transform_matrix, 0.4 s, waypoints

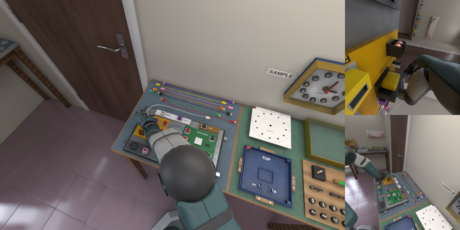R -71 705 32, 39 74 -54, -85 52 10, 3, tips 18 33 107, 18 57 108, 6 45 63. Base. Head 77 58. Camera -45 238 743, 11 51 -85, 98 -22 0
matrix: -0.353 -0.850 0.390 -0.071 -0.426 0.518 0.742 0.705 -0.833 0.096 -0.545 0.032; gripper: 0.003; thumb: 0.018 0.033 0.107; index: 0.018 0.057 0.108; middle: 0.006 0.045 0.063
base: 0.000 0.000 0.000
head: 1.350 1.019

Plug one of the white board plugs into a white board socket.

matrix: -0.353 -0.851 0.390 -0.071 -0.431 0.517 0.739 0.705 -0.831 0.092 -0.549 0.022; gripper: 0.000; thumb: 0.022 0.058 0.090; index: 0.024 0.034 0.090
base: 0.000 0.000 0.001
head: 1.348 1.019
